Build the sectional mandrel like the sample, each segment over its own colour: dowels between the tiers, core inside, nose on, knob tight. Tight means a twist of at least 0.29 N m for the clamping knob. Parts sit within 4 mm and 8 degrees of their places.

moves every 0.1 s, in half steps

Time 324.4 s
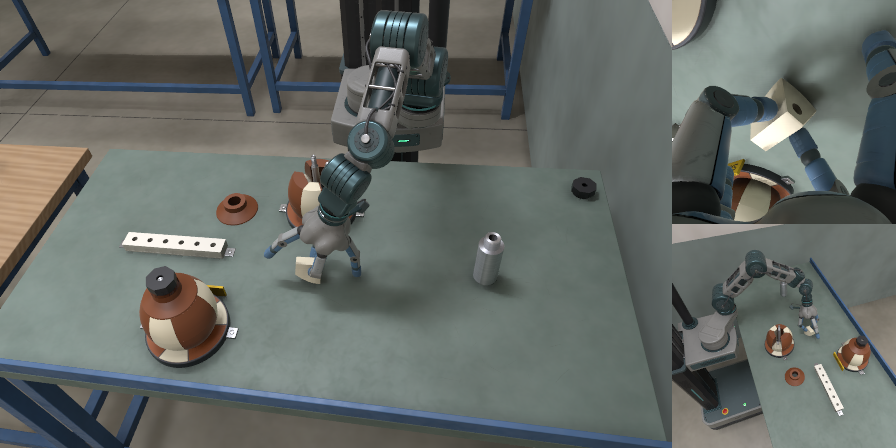C548 R470722421467594502494500400023t500479656i597500656m500521656r402500655e519625474

R517502498500500496500
R515502499500500496500
R513504500499500494500
R516506500500500491500
R514508501499500489500
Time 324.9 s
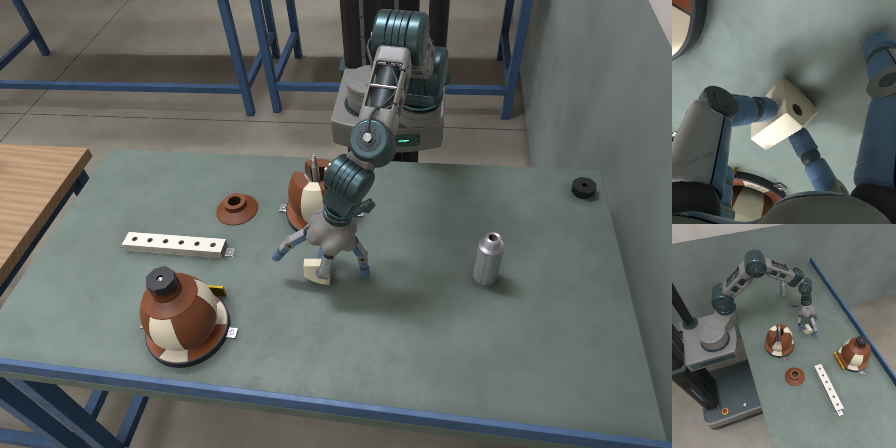C548 R475723421472596502494500400023t500479656i597500656m500521656r403500656e520625475

R511510499499500489500
R511512499500500487500
R511516499501500486500
R511520499500500484500
R512524501499498482500
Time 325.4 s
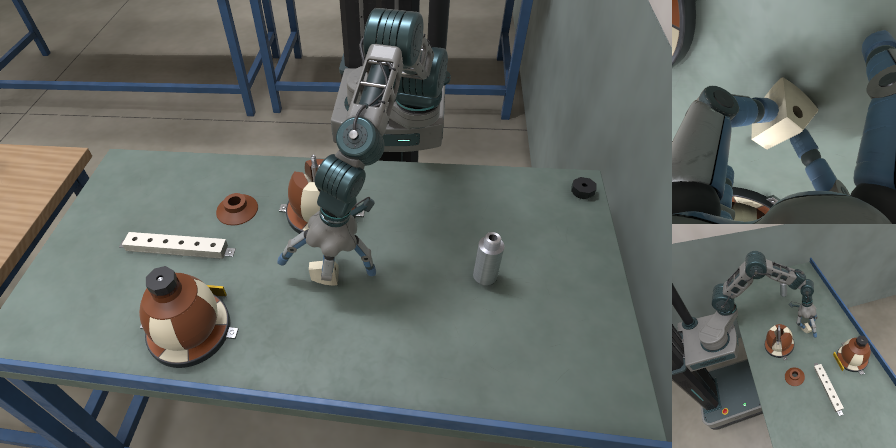C548 R477724420483598501493500400023t500480655i597500656m500522656r403500656e516625475

R512530501499498482500
R512534501499500482500
R512534501
R512534501503498494500
R513534500
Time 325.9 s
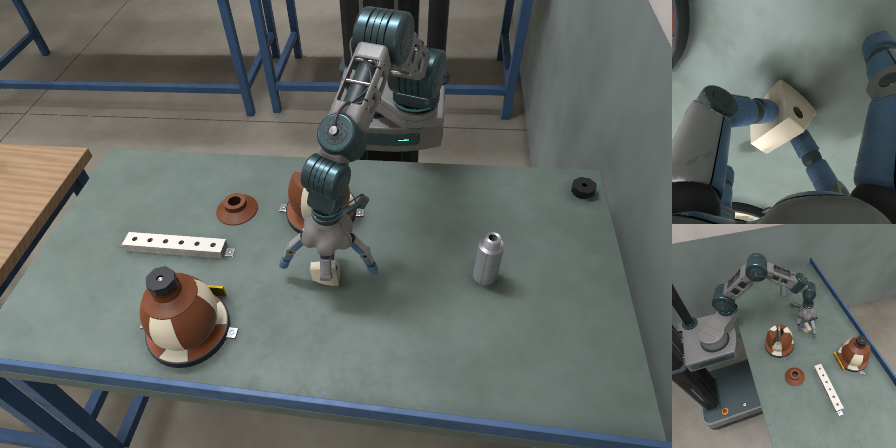C548 R478725420492600499493499400023t500480655i597500656m500523655r403500656e512625475

hold
R498502496500500500500
R498502496
hold
hold
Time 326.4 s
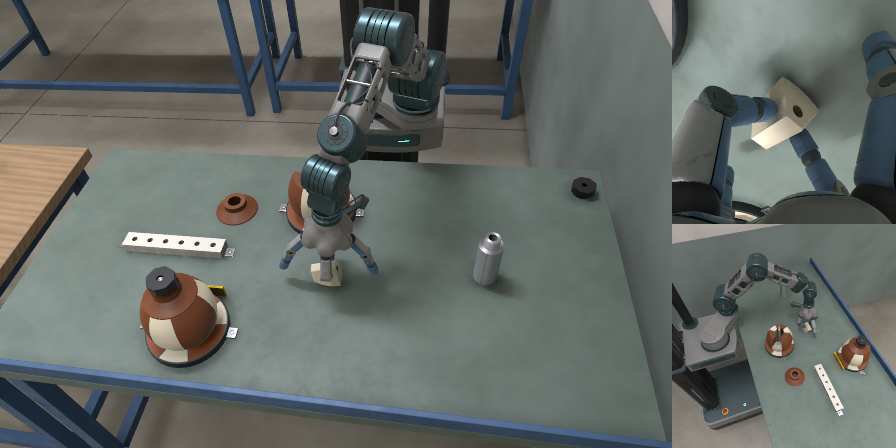C548 R478724420492600500494499400024t500479656i597500656m500521656r403500656e512624475

R500506500
R500500500t500508496 B500500500
hold
hold
hold
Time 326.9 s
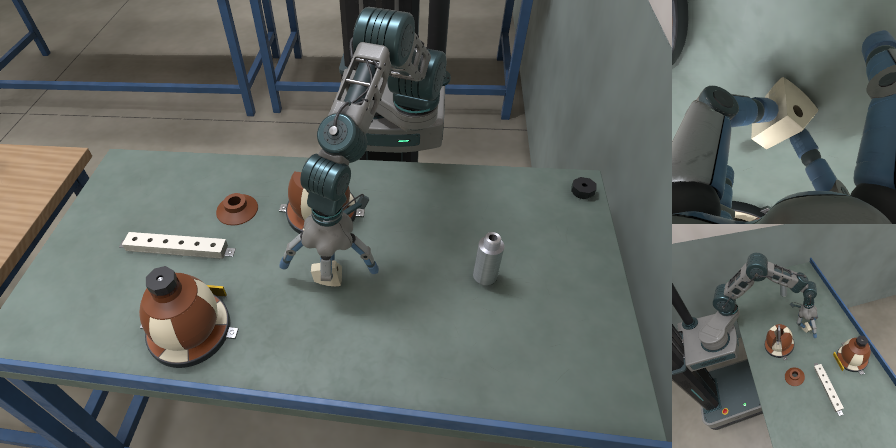C548 R478724419493600500494499400024t500479655i597500656m500522656r403500656e512624475

hold
R500500500
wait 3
Rt500505498m500492497
Rt500501499m500498499
Rt500498500m500501500
Rt500498500m500502500
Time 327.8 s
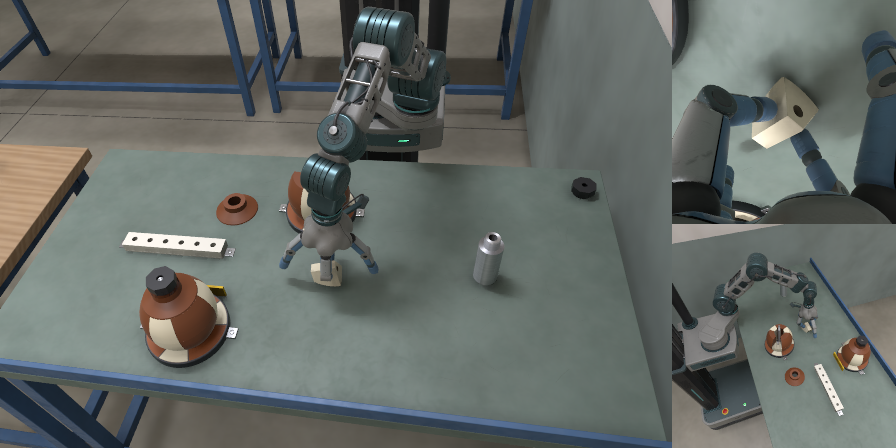C548 R478724419492600500494499400027t500478656i597500656m500523656r403500656e512624475

hold
hold
hold
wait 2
R505510502501500497500
R510514506502498492500
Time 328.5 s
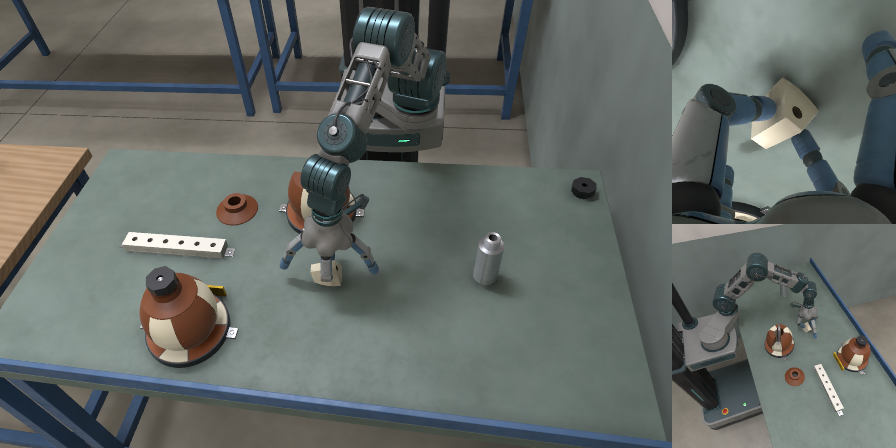C548 R478725420493600500494499400029t500477656i597500656m500525656r403500656e512624475

R507496505501498490500
R502476504501500490500
R498470501500500491500m500498499
R498476501t500499501i509500495m500500499r491500496
R498486501501500497500t500497501i518500490m500502500r485500492
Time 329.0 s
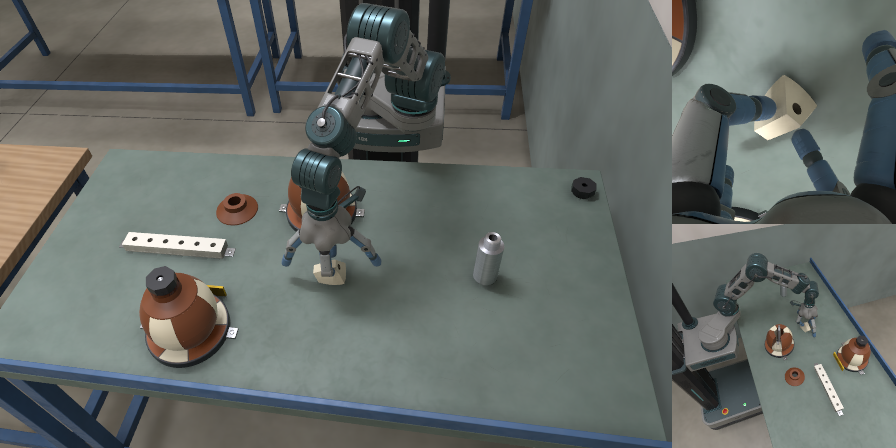C548 R479720420501600501494501400029t500477656i598500655m500524656r401500655e510623477

Rt500497501m500503501r485500491
Rt500497501i514500491r483500488
Ri512500491r487500490
R500500500499500498500i509500492m500501501r490500492
R499492498500500496500
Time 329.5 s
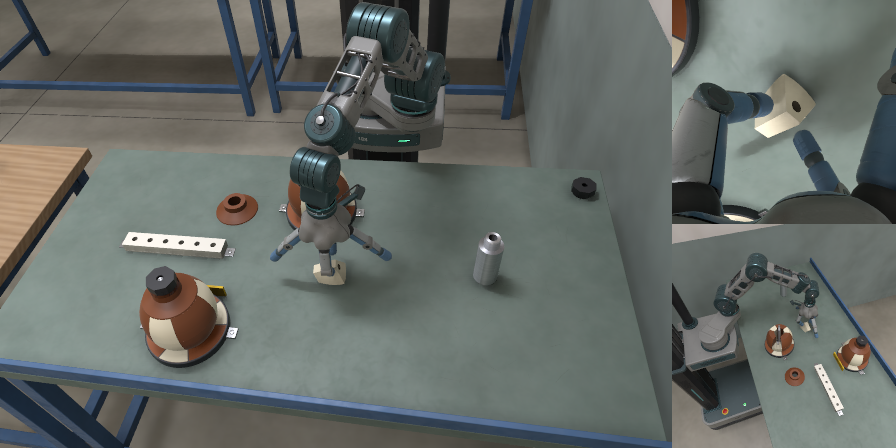C548 R479720420501600501494501400035t500473657i621500641m500527657r379500641e509623477

R499484498500500491500i503500497
R496480497499500485500
R493482499498500479500t500498500m500501500r499500499
R490486499497500474500
R492494498497500474500
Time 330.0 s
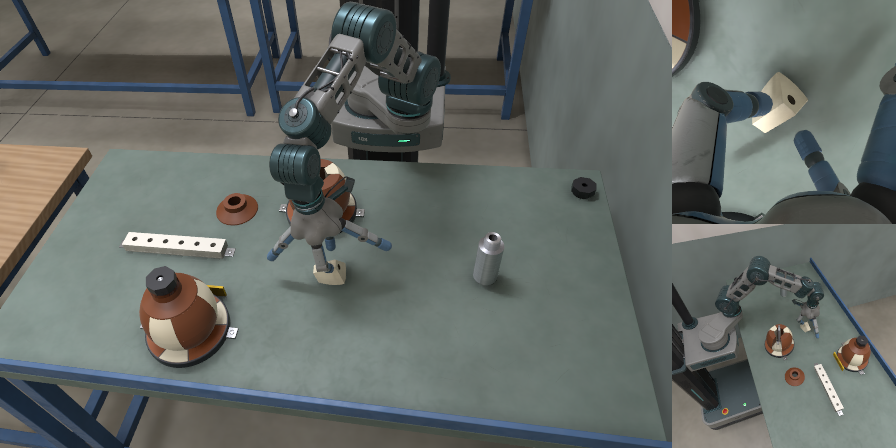C548 R479715420516599499494500400038t500471657i624500639m500528657r376500638e502623477

R495500498498498480500m500501500
R498504501499498485500
hold
hold
R500500500
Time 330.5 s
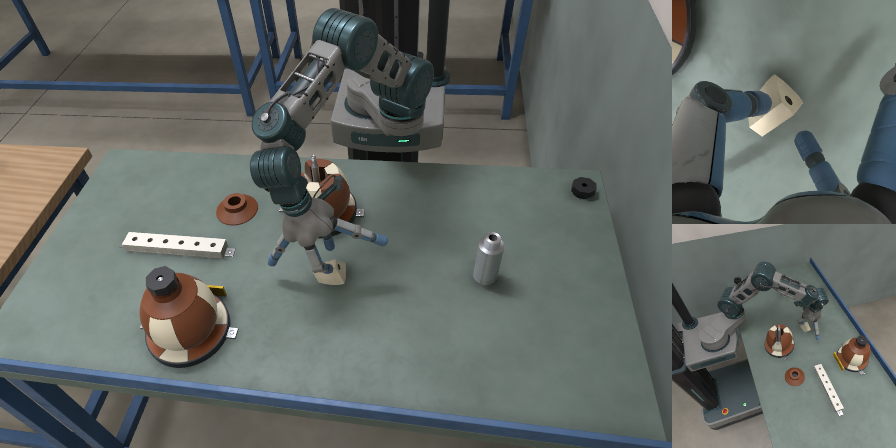C548 R478715420526596499495500400039t500471657i624500638m500529658r376500638e494624476

hold
hold
hold
hold
hold
R500508500
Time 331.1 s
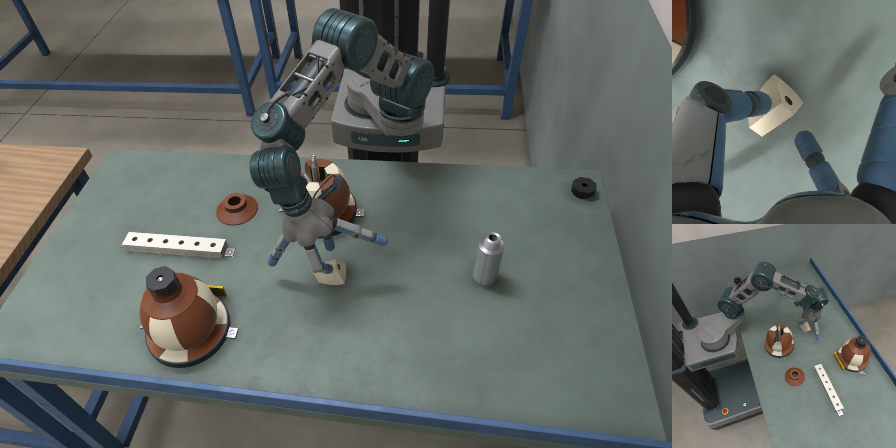C548 R478715420526596499495500400039t500471657i624500638m500529658r376500638e494624476

R500518500
R498530501
R498534501500502500500
R498530501
R500522500
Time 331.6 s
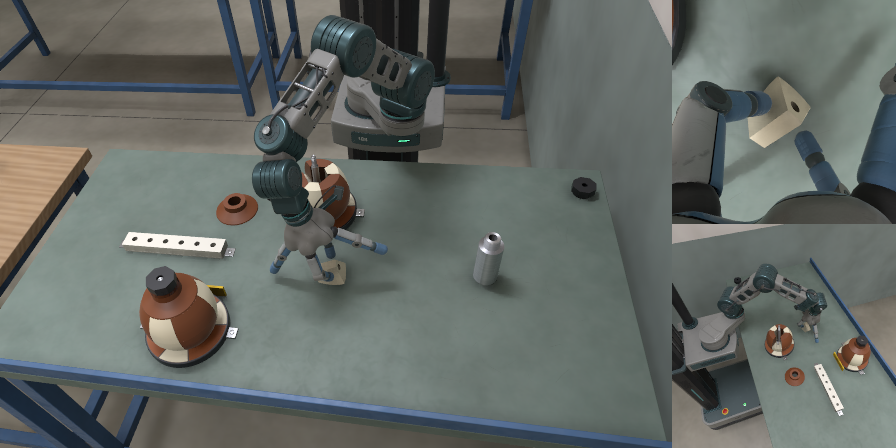C548 R478723420527596499495500400039t500471657i624500638m500529658r376500638e493627474

R500512500
R500504500
hold
Rt500506500m500494500
Rt500503500m500498499
Rt500504498i499500501m500493497r502500502
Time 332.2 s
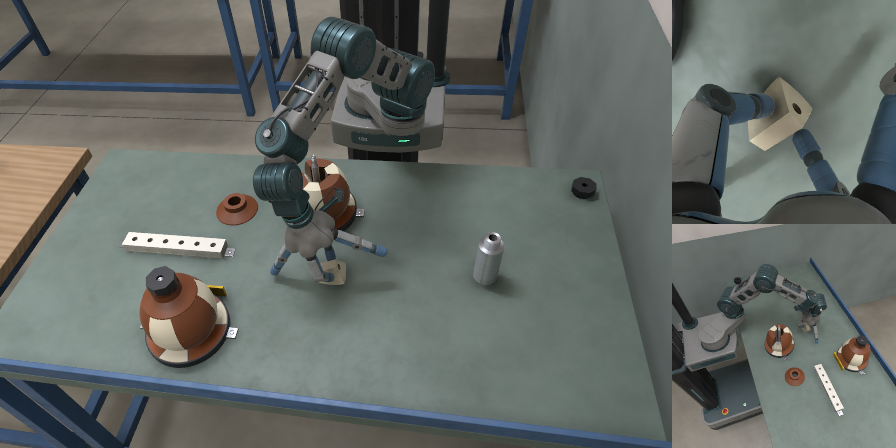C548 R478724420527596499495500400032t500475657i624500638m500526657r376500638e493627474

Rt500505500i500500499m500495500r499500500
Rt500504501m500497501
Rt500500501i501500499m500498501r499500499
Rt500501499m500498499
Rt500505497i499500501m500492496r502500502
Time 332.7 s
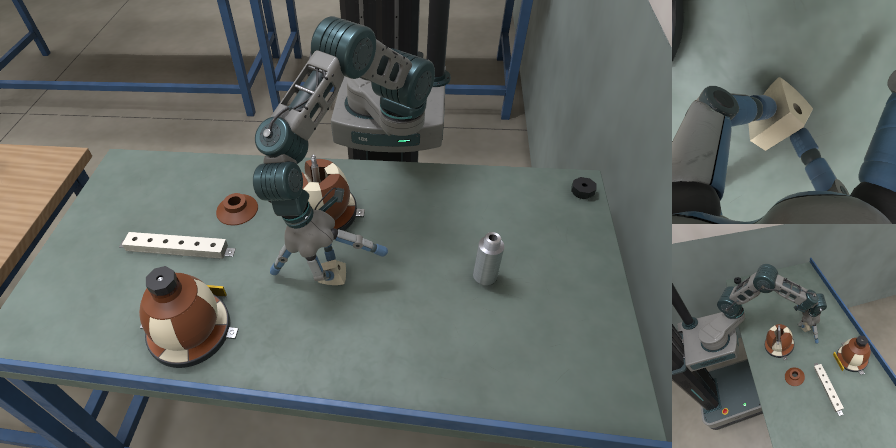C548 R478724420526596498495500400026t500477657i624500638m500522657r376500638e493627474

Rt500509496i493500506m500488494r507500506
Rt500509496m500487494
Ri493500505r507500506
Ri493500505r507500505
Ri493500505r507500505
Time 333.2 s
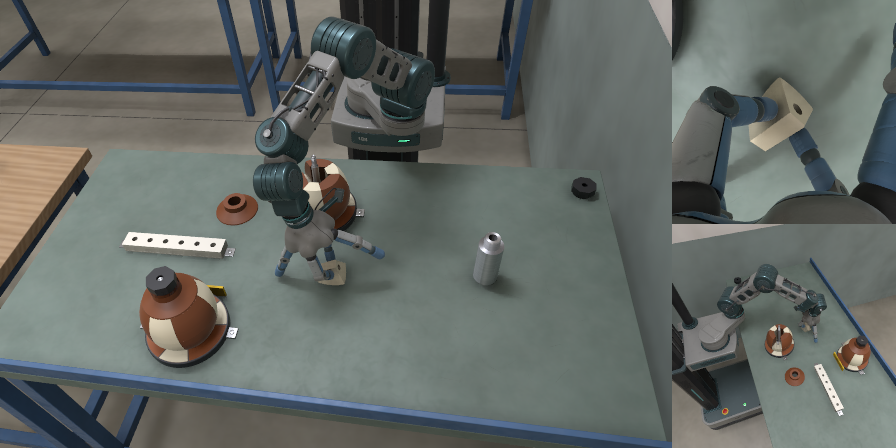C548 R478724420527596499495500400023t500479656i615500645m500521656r386500646e493627474

Ri493500505r507500505
Ri493500505r507500505
Ri493500504r507500505
Ri493500504
R502500499500500504500i492500504r501500501
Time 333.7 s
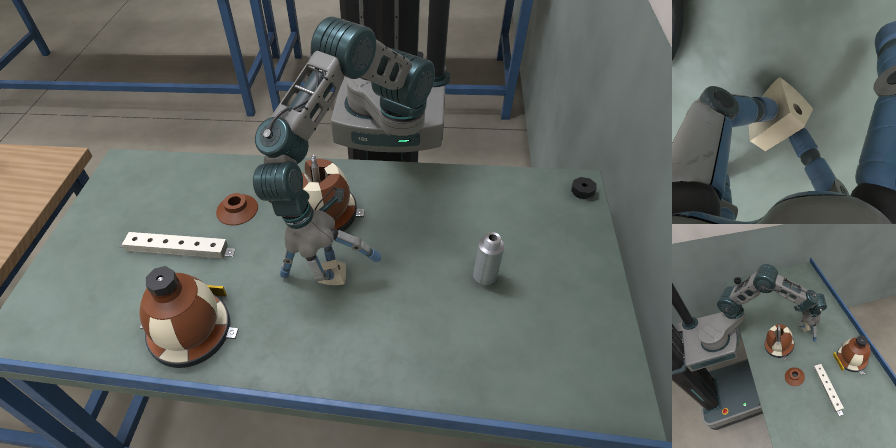C548 R478724420526596499494500400023t500479656i605500652m500521656r395500653e493627474

R509496500501500518500r497500498
R518492499503500535500i495500503
R524490498503500544500
R524492498502500546500i497500502
R521492500502500546500e593496509
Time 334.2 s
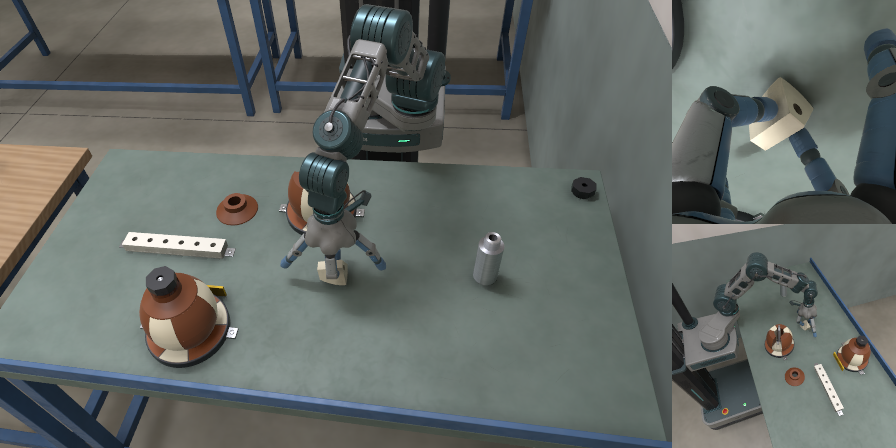C548 R482723419495600500495500400023t500479656i598500656m500521656r391500651e511623476

R522492499502500546500
R525494500504500546500
R522498499503500539500
R520500498501500522500
R518502499501500506500
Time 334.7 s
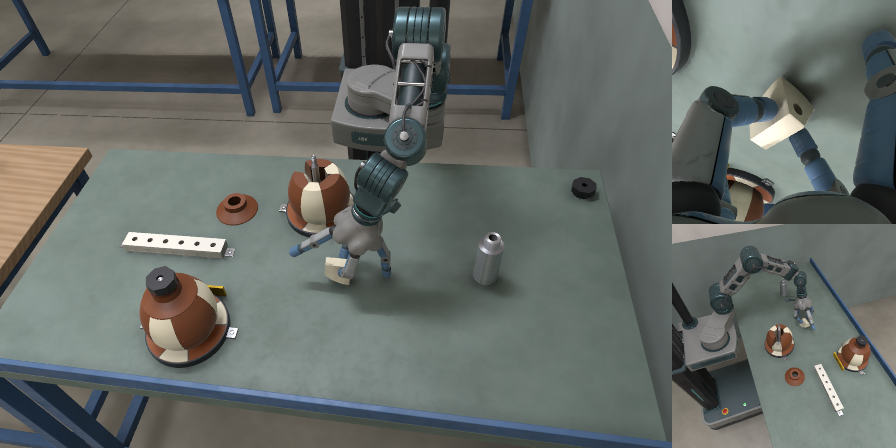C548 R487722419466594501495500400023t500479656i597500656m500521656r391500651e528625476

R516504500
R515504499501500497500
R518502499500500496500
R516502500499500494500
R513504500499500494500
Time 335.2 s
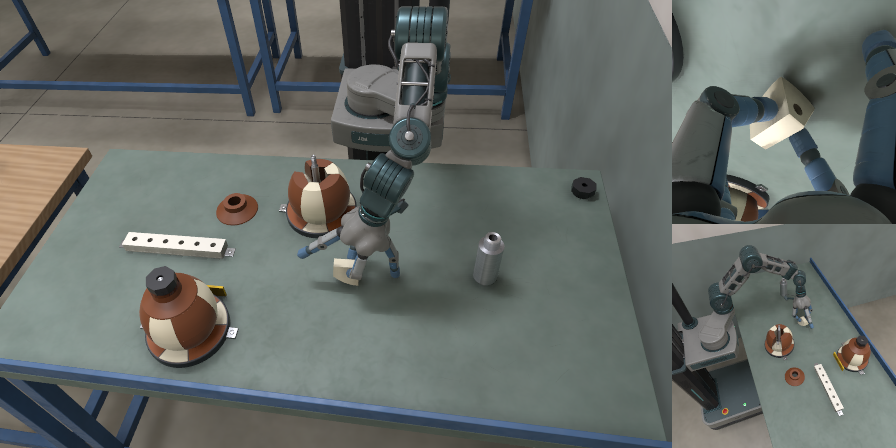C548 R491723419470595501495500400023t500479656i597500656m500521656r391500651e530624476

R513506500500500491500
R513510500500500491500
R512510501501500488500
R512512501500500487500
R511516499500500487500
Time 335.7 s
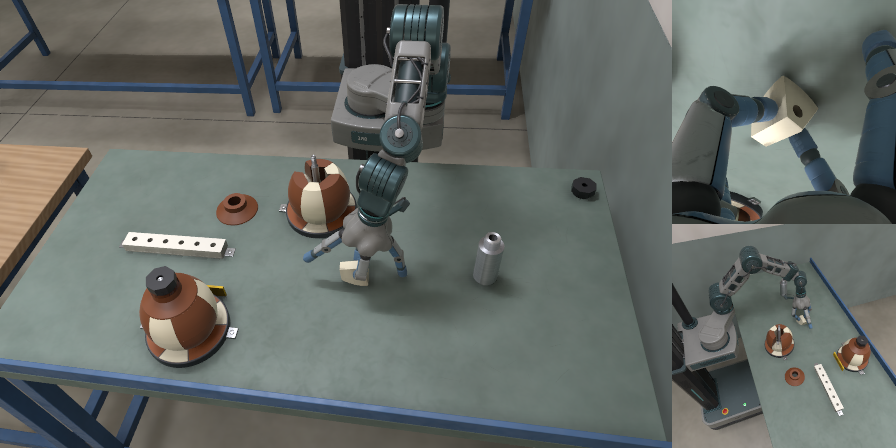C548 R494724419479598501494499400023t500479656i597500656m500520656r391500651e528624476

R511520499500500484500
R512526501500498484500
R512530501501498481500
R512534501501498481500
R512536501
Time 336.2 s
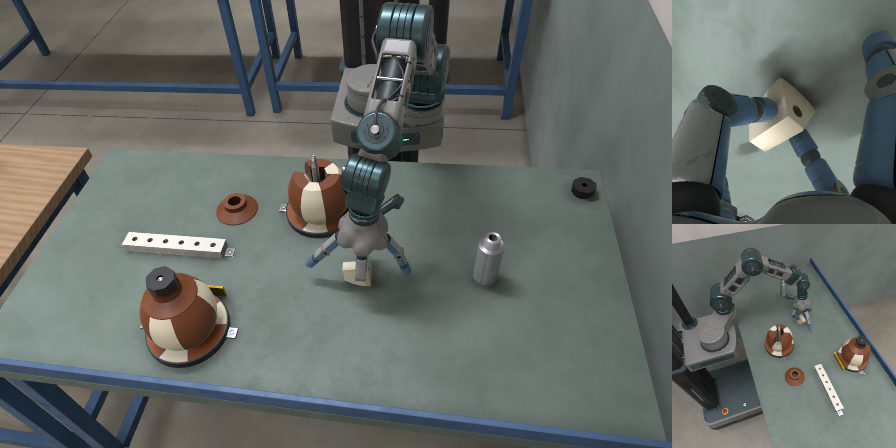C548 R495724419492600499494499400023t500479655i597500656m500521655r391500651e522623477

hold
R512534501503498496500
hold
hold
R500502496500500500500
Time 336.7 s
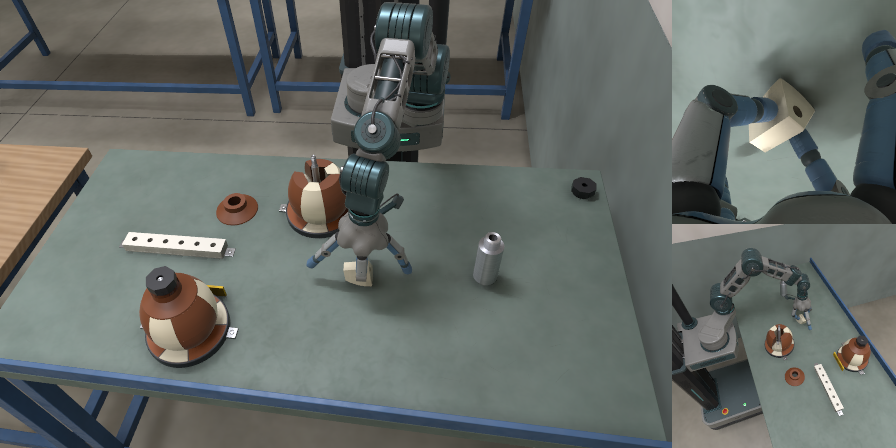C548 R496724419493600499494499400023t500479655i597500656m500521655r391500651e522623477

hold
hold
hold
R500506500
R500500500
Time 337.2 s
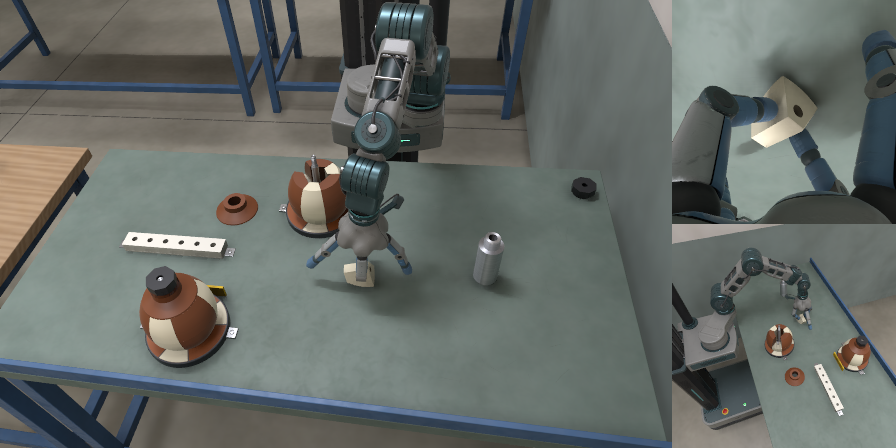C548 R496724418493600499494499400023t500479656i597500656m500521656r391500651e522623477

hold
hold
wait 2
R500500500
hold
hold
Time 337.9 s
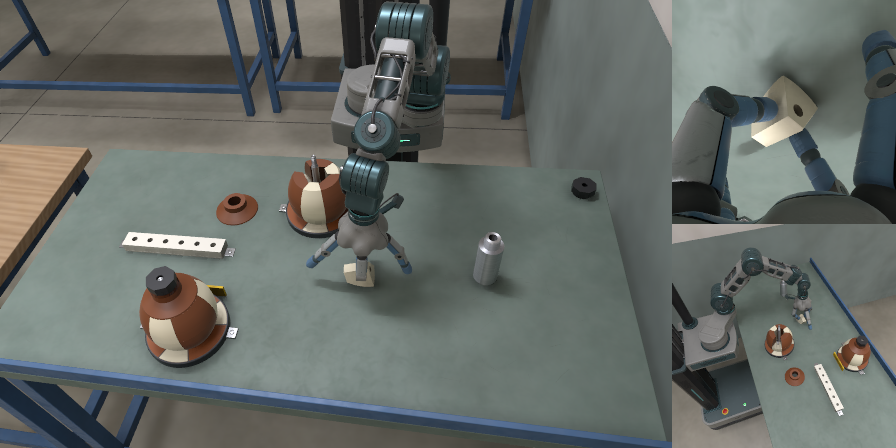C548 R496724418493600499494499400023t500479656i597500656m500521656r391500651e522623477

hold
Rt500505498m500491496
Rt500501499m500498499
Rt500498500m500502500
Rm500502500
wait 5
R502500499504500498500
hold
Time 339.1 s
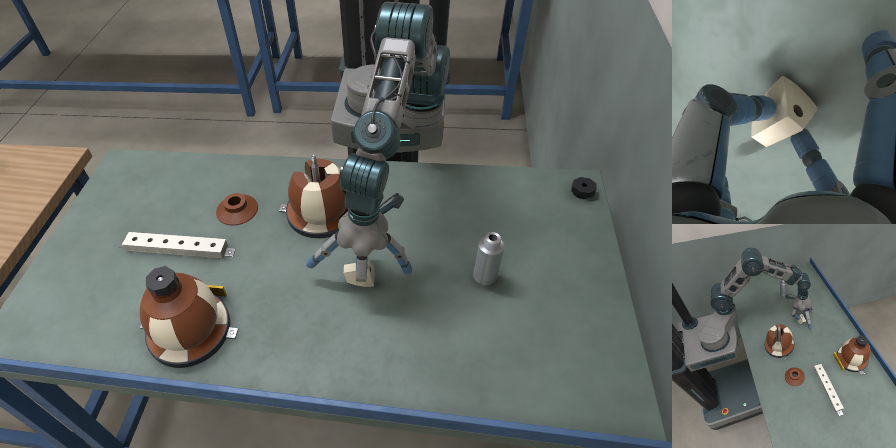C548 R496724418493600500494500400028t500477656i597500656m500523656r391500651e522623477

R500502500
hold
hold
hold
R504510503499500498500
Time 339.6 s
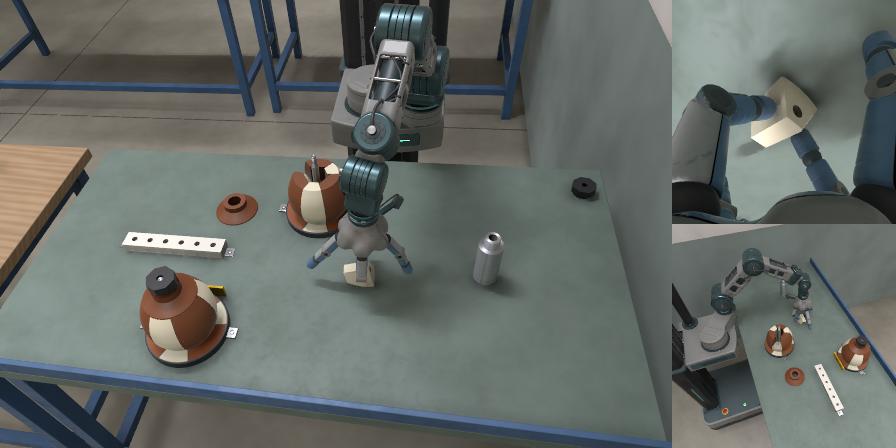C548 R496724418494600501494500400028t500477656i597500656m500523656r391500651e522623477

R507514505500500496500
R506498506499500494500
R504478503500500491500
R500470500501500493500
R497476499500500496500t500499500i508500496m500499500r496500497
